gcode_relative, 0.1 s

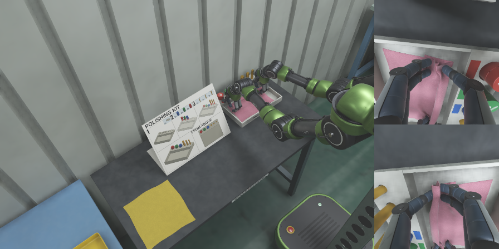R 736 -91 887, 7 0 -100, -100 -1 -7, 7, tips 0 -11 143, 12 12 145, -12 14 145. L 735 114 887, 0 0 -100, 100 1 0, 20, tips 0 19 145, 12 -18 146, -12 -18 147. Base. Camera -175 963 2321, 53 -32 -78, -59 -80 -8

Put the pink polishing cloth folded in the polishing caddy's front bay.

T1 G91 G1 X-0.1 Y-0.2 Z0.9 A0.0 B-1.8 C0.0 S9.9
T2 G91 G1 X0.0 Y0.0 Z0.0 A0.0 B0.0 C0.0 S21.3
